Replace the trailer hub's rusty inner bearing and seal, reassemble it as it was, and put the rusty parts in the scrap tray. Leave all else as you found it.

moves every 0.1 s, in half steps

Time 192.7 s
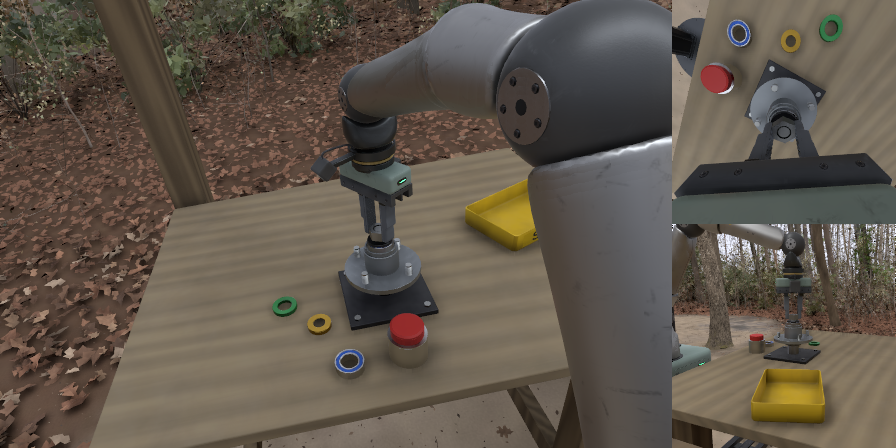C533 R504602395500600500435500576029e533522312

R501500498500392500500
R501500498500394500500
R499500497501394498500
R499500497501394498500
R499500497500394500500
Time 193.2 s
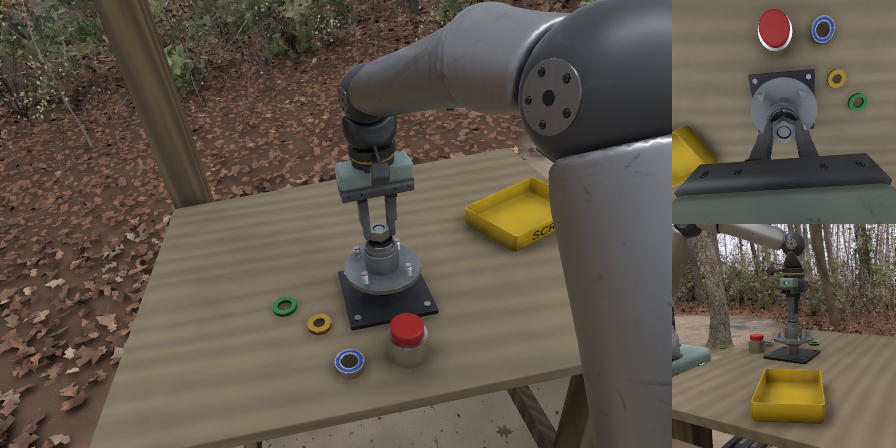C533 R504602395500600500401500486029e537522314

R501500498500392500500
R501500498500392500500
R501500498501394498500
R499500497501394498500e523504508
R499500497500394500500
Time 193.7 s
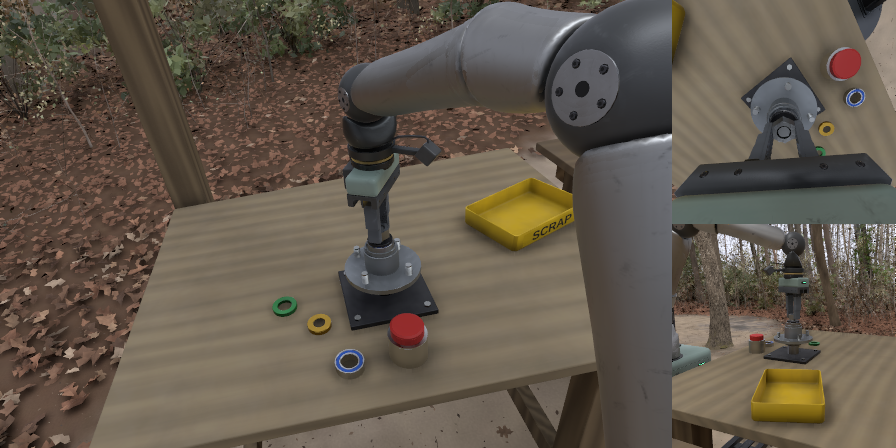C533 R504602395500600500469500405029e542523316

R501500498500392500500
R501500498501394498500
R501500498501394498500
R499500497500394500500
R499500497500394500500
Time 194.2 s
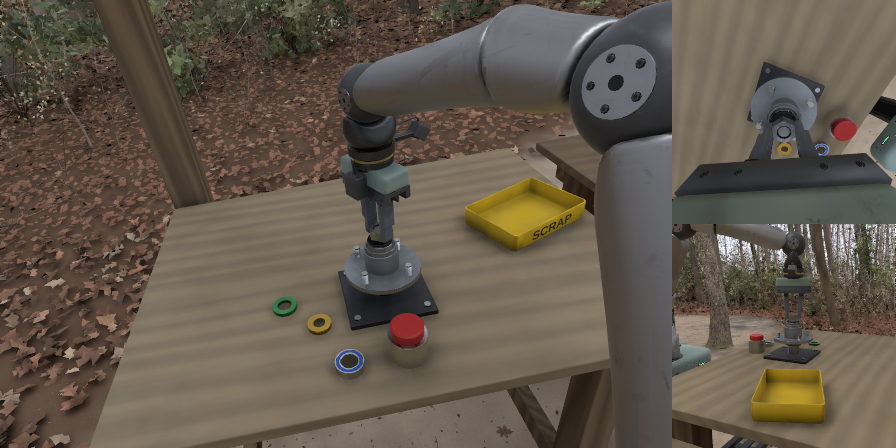C533 R504602395500600500555500417029e547525318

R501500498500392500500
R501500498500392500500
R499498497500394500500
R498498499502400501500
R498498499502438501500
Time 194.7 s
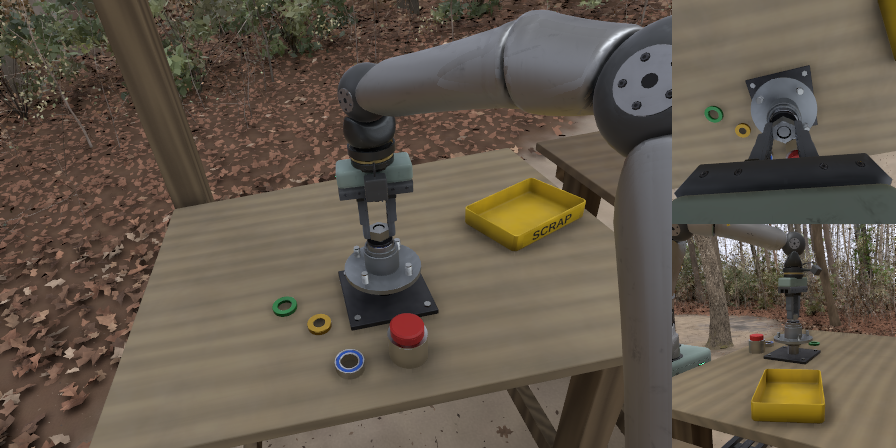C533 R504602395500600500600500501029e553528321

R501498498500478500500
hold
hold
R498500499502500501517
hold
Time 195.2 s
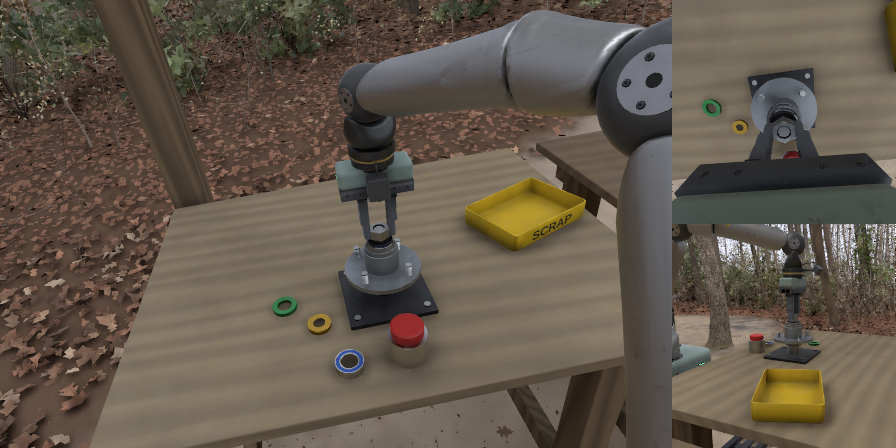C533 R504602395500600500599500510029e554528322

hold
R501500498500500500500
hold
hold
R499500502500506500500
R499500502500544500500
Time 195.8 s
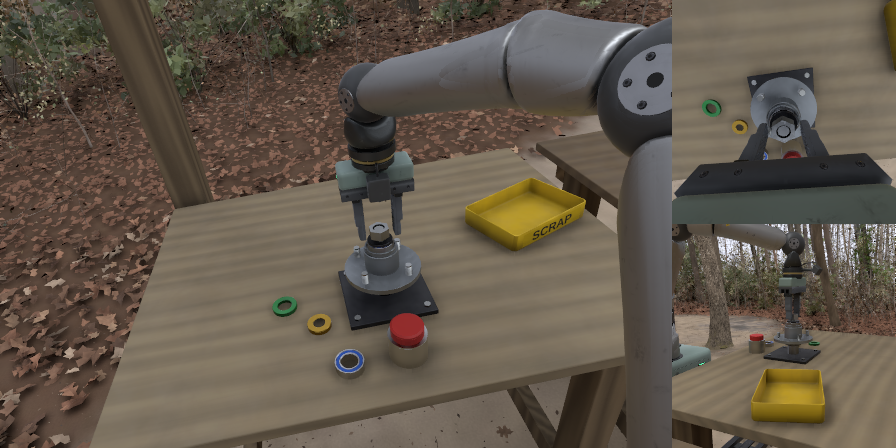C533 R504601395500600500600500508046e554528321

R498500499500584500500
R500498500500602500500
R500498500500606500500
R500500500500606500500e484492492
R500500500500604500500
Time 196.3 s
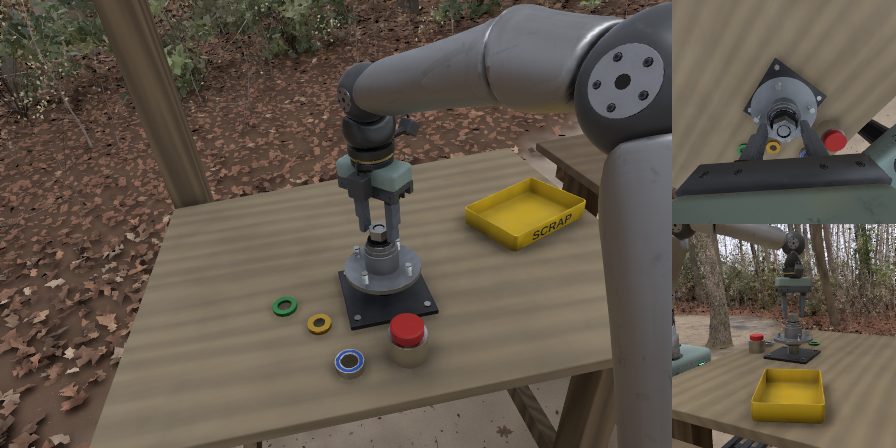C533 R503601395500600500567500426046e548525318

R502502501500604500500
R498500499500604500500
R500498500500604500500
R500500500500604500500
R500500500500604500500
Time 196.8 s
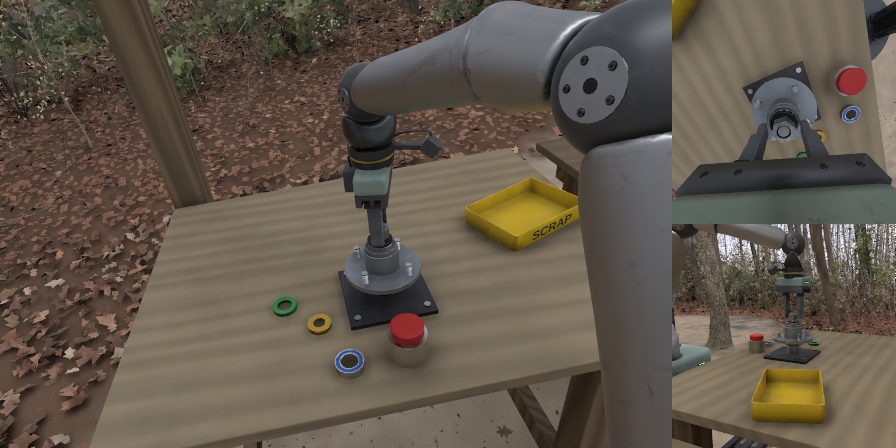C533 R504601395500600500473500404046e543523316

R500500500500606500500
R500500500500606500500
R500500500500604500500
R500500500500604500500
R500500500500604500500
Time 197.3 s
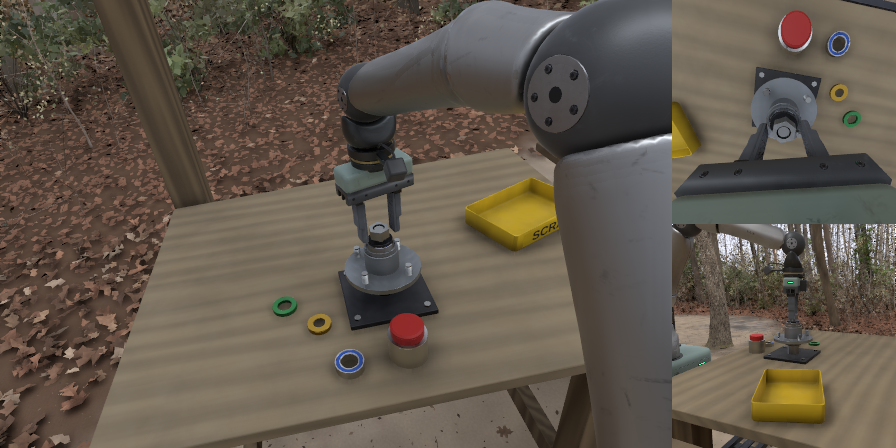C533 R504601395500600500404500471046e537522314

R500500500500604500500
R500500500502606501500
R500500500502606501500
R500500500499604502500
R500500500499604502500
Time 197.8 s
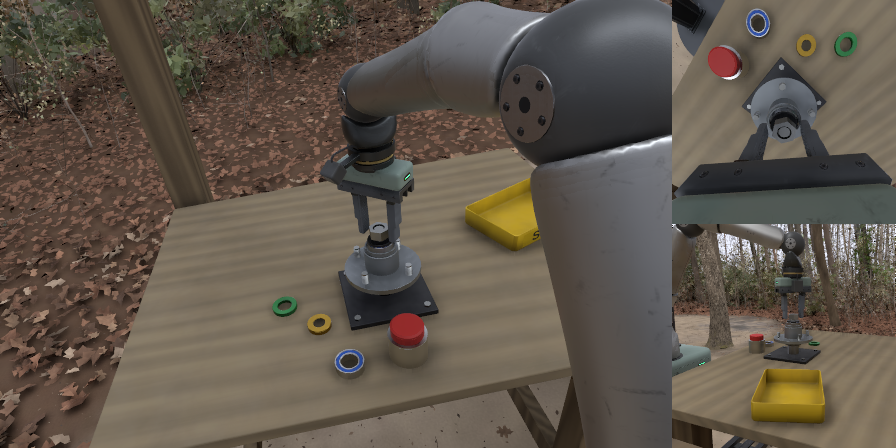C533 R504601395500600500425500566046e533522312

R500500500500604500500
R500500500500604500500
R500500500500606500500e492500497
R500500500500606500500
R500500500500596500500
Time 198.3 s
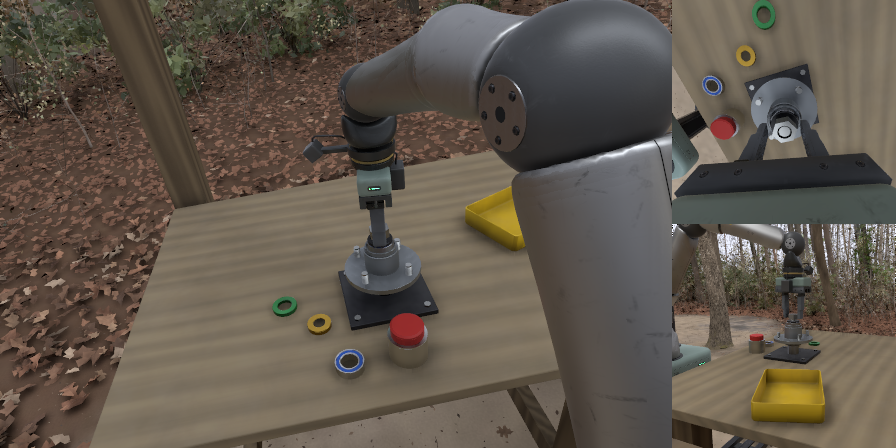C533 R504601395500600500515500599046e530522311

R500500500500560500500
hold
hold
R500500500500500500500
R500500500500500500474
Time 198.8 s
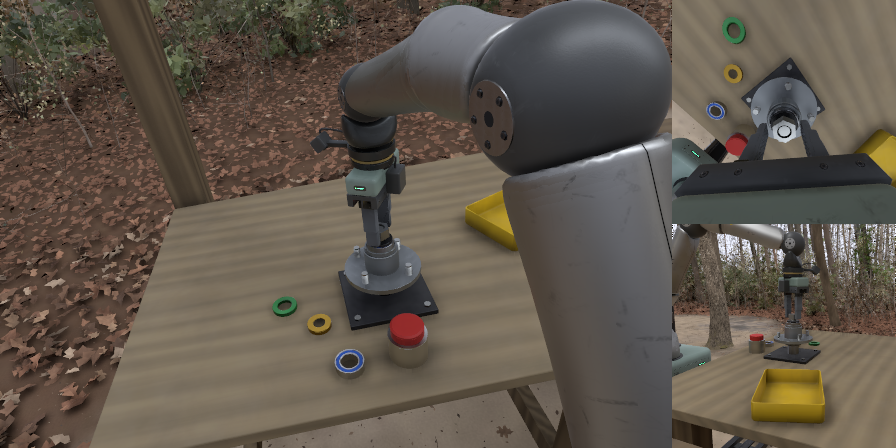C533 R504601395500600500541500591046e528522311

hold
hold
hold
R498500499500476500500
R498500499500432500500
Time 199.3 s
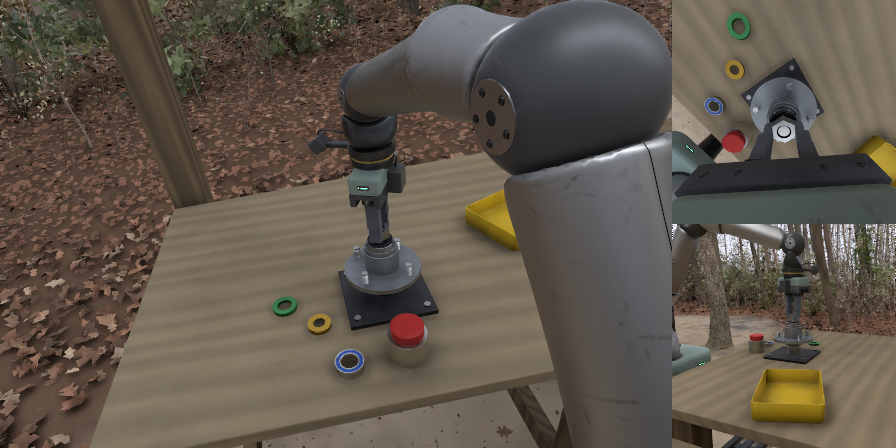C533 R504601395500600500527500596029e529522311

R498500499500404500500
R498500499500396500500
R498500499500394500500
R498500499500394500500
R499500497500394500500
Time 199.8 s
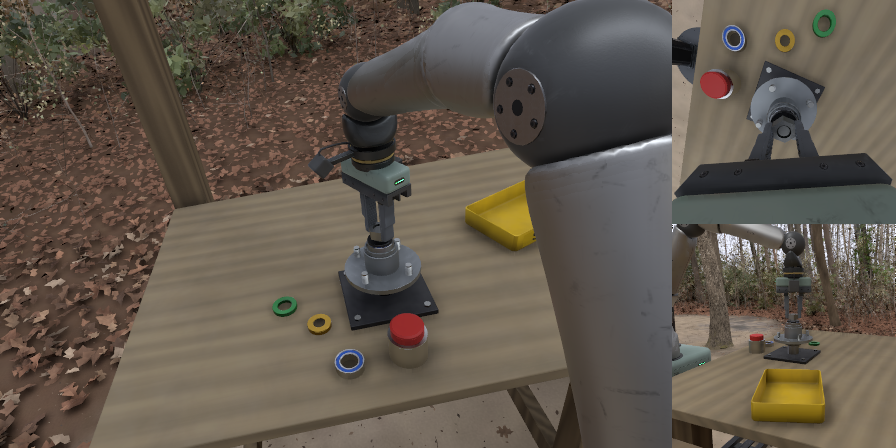C533 R504601396500600500434500575029e532522312

R499500497500396500500
R499500497500396500500
R499500497500394500500
R499500497500394500500
R499500497500394500500
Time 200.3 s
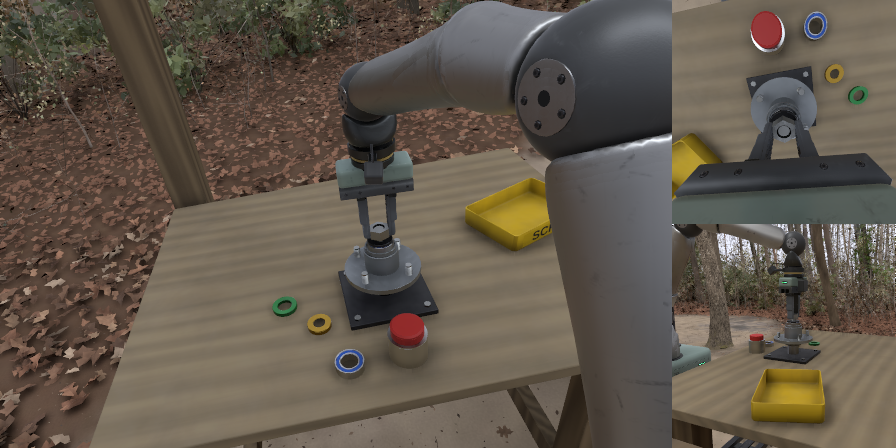C533 R504601396500600500401500485029e536522314

R499500497500394500500
R499500497500394500500
R499500497500396500500e523502505
R501500498500394500500
R501500498500394500500
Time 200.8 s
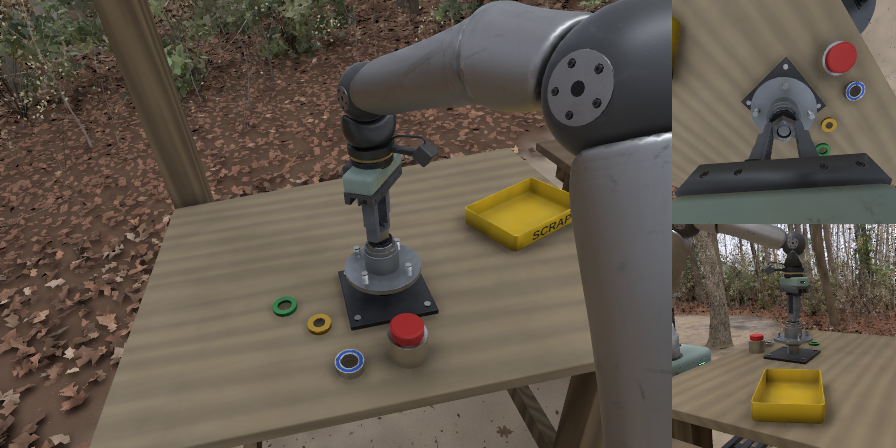C533 R503601395500600499460499408029e541523316

R501500498500394500500
R501500498500396500500
R501500498502396501500
R501500498502394501500
R501500498500394500500
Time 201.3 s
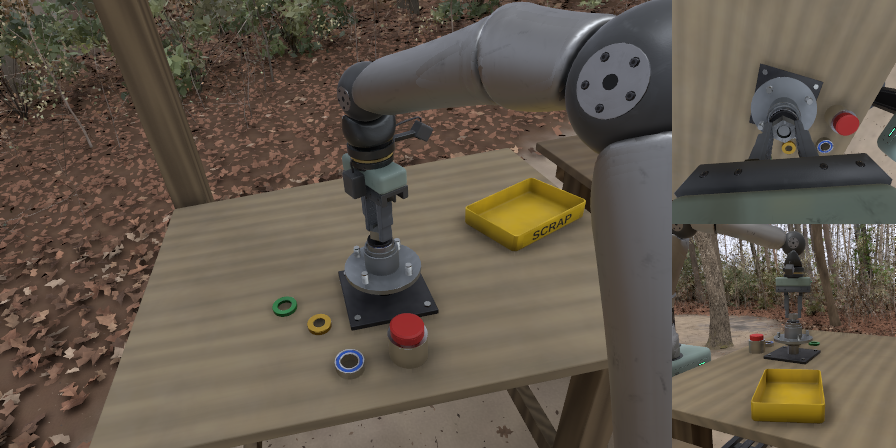C533 R504601395500600500556500417029e546524318

R501500498500394500500
R500500500500396500500e528510511
R500500500500396500500
R500500500502394501500
R500500500502418501500
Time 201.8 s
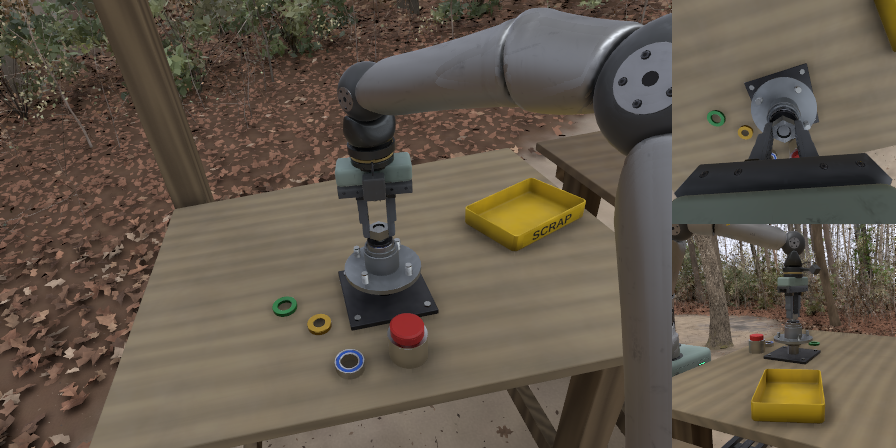C533 R504601395500600500600500501029e553527321

R500500500500462500500
hold
hold
R500500500500500500517
hold
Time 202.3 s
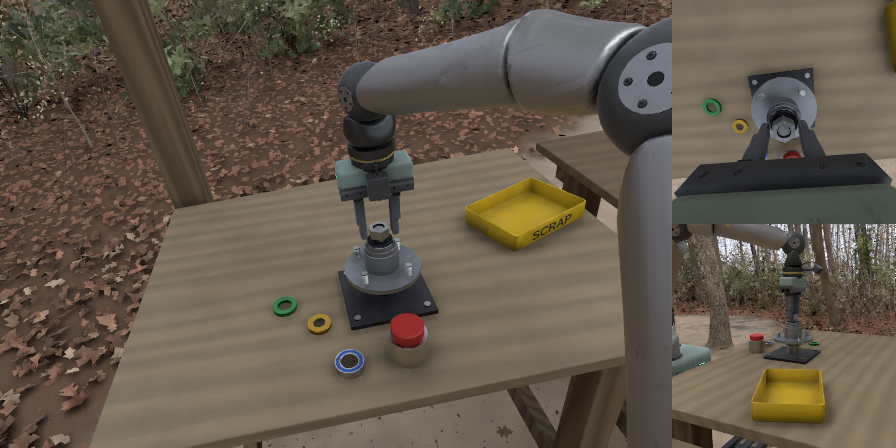C533 R504601395500600500599500511046e554528322

hold
hold
R500500500500508500500
R500500500500544500500
R500500500500584500500
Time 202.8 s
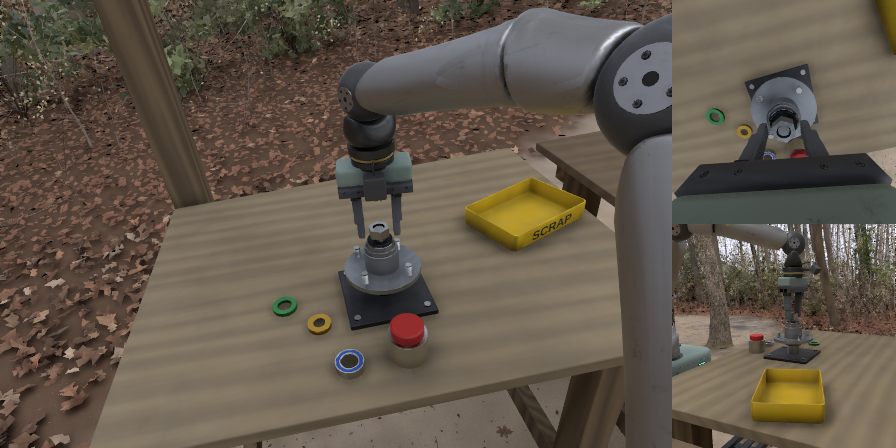C533 R504601395500600500599500487046e553527321

R500500500500602500500
R500500500502606501500
R500500500500606500500
R500498500500604500500
R500500500500604500500
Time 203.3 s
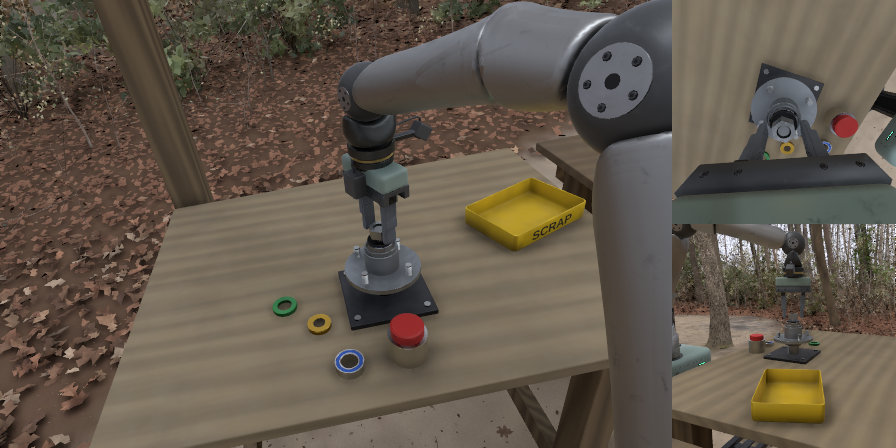C533 R504601395500600500551500414046e547524318

R500500500500604500500
R500500500500606500500
R500500500500604500500
R500500500500604500500
R500500500500606500500
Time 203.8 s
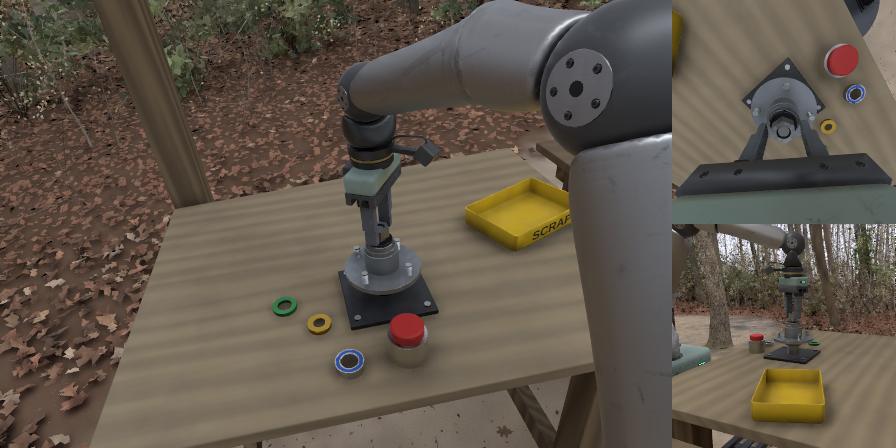C533 R504601395500600500446500416046e541523315

R500500500500604500500
R498500499499604502500
R500500500499606502500e491500496
R500500500500606500500
R500500500500604500500
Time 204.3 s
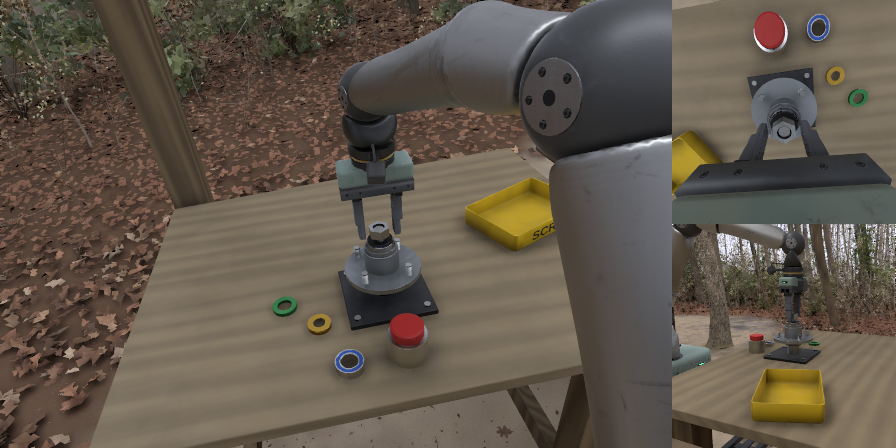C533 R504601395500600500400500501046e537522314

R498500499500604500500
R500500500500604500500
R500500500500606500500
R502500501500606500500
R500500500500604500500
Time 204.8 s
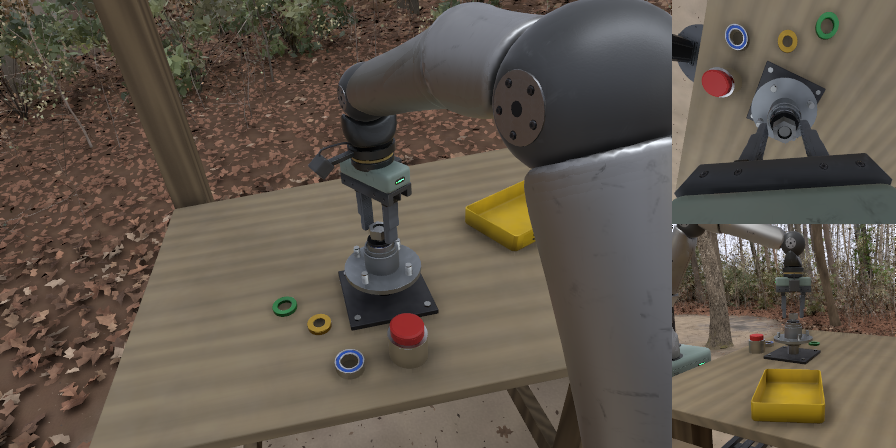C533 R504601395500600500439500580046e532522312

R500500500500604500500
R500500500500604500500
R500500500500604500500
R500500500502598501500
R500500500500562500500
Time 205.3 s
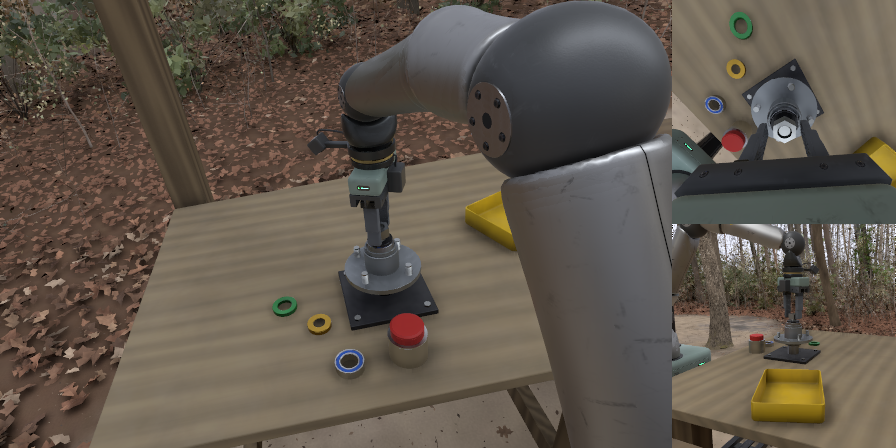C533 R504601395500600500538500593046e528522310

hold
R500502500500502500500
hold
R502500501500500500474
hold
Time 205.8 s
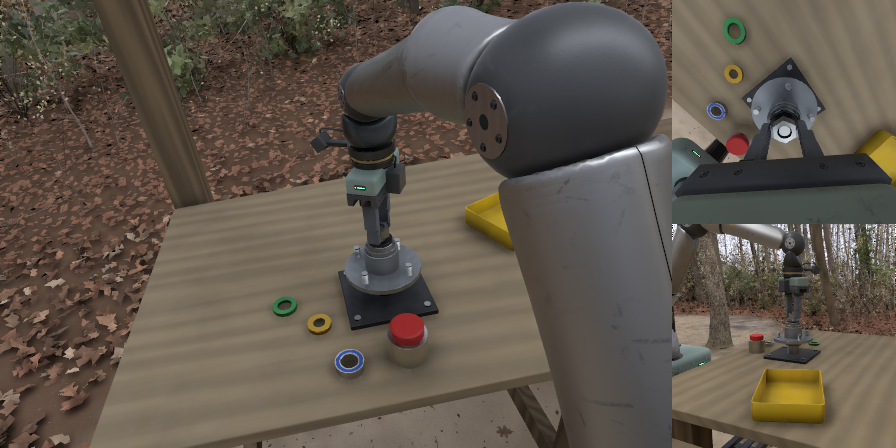C533 R504601395500600500541500591029e528522310

R500500500
hold
R498500499500474500500
R498500499500432500500
R498498499500404500500
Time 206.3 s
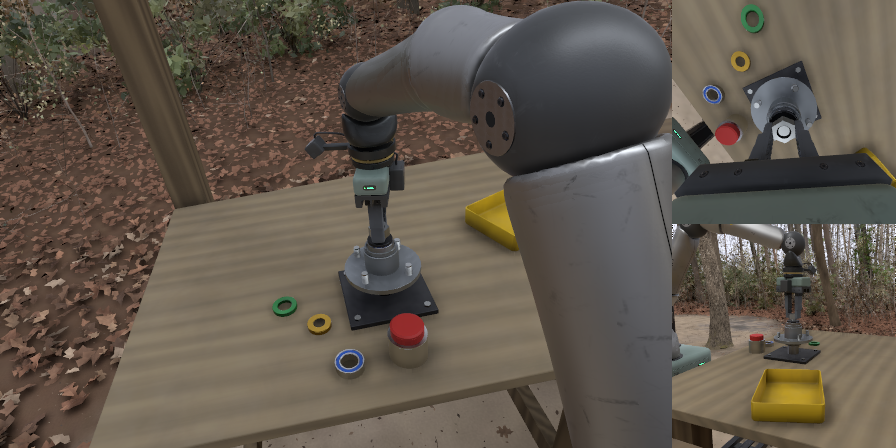C533 R504601395500600500509500600029e529522311

R498498499500396500500
R498498499500394500500
R498498499500394500500e523500505
R499498497500396500500
R499498497500394500500
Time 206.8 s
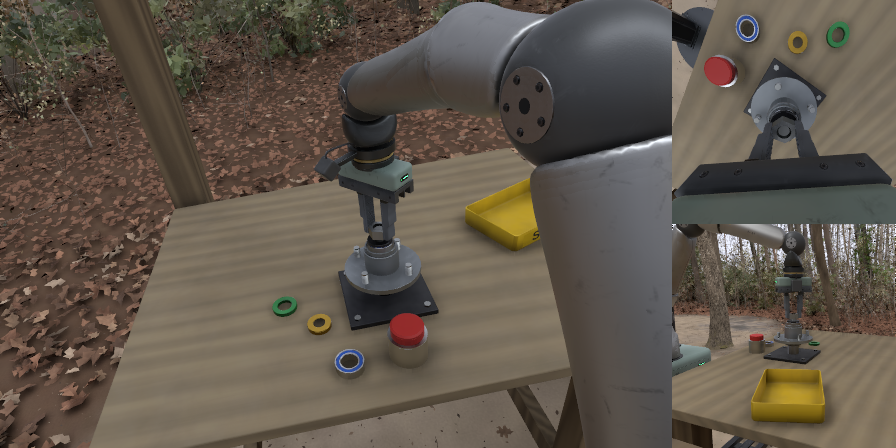C533 R504601395500600500421500561029e534522313

R499498497500394500500
R499498497500394500500
R499498497500394500500
R499498497500396500500
R499498497500396500500
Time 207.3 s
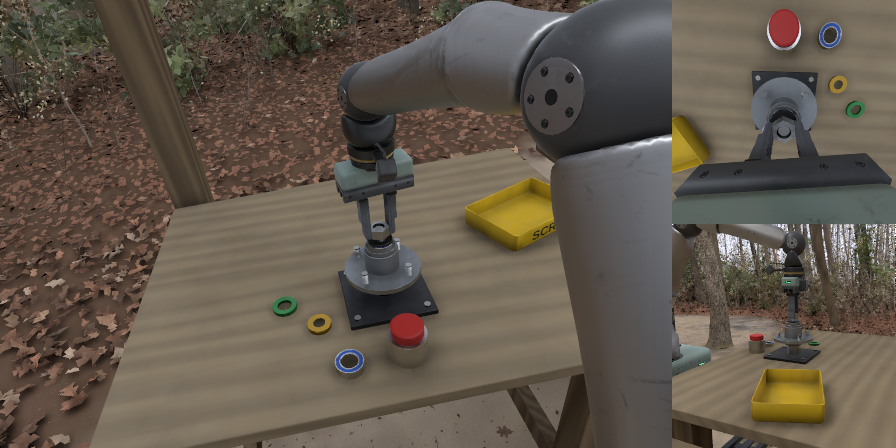C533 R504601396500600500403500475029e537523314

R499498497500394500500
R499498497500394500500
R501498498500394500500
R501498498500394500500
R501498498500396500500
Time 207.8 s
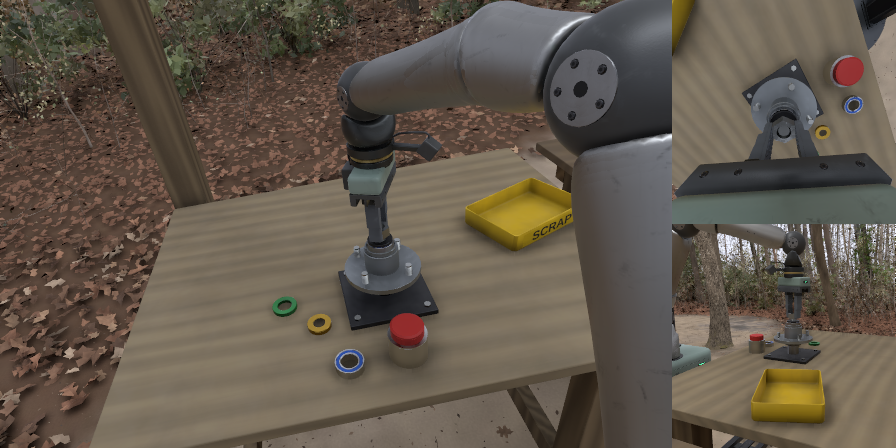C533 R504601395500600500480500402029e542523316

R501498498500396500500
R501498498500394500500e525506509
R501498498500394500500
R501498498500396500500
R501498498500396500500
